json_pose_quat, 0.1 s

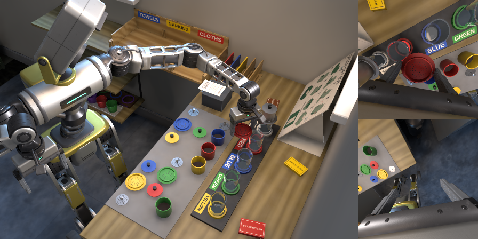R 287 -227 349, 0 0 -100, 0 -100 0, 110. L 469 486 135, 0 -1 -100, -41 -91 1, 81. Base. Camera 994 -350 1209, -50 47 -73, 69 72 -2
{"right": {"position": [0.287, -0.227, 0.349], "rotation": [0.000, 1.000, 0.000, 0.000], "gripper": 0.110}, "left": {"position": [0.469, 0.486, 0.135], "rotation": [0.005, 0.978, -0.208, 0.000], "gripper": 0.081}, "base": [0.000, 0.000, 0.000]}

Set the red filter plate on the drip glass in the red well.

{"right": {"position": [0.287, -0.228, 0.348]}, "left": {"position": [0.501, 0.519, 0.139], "rotation": [-0.001, 0.978, -0.208, 0.001], "gripper": 0.075}}
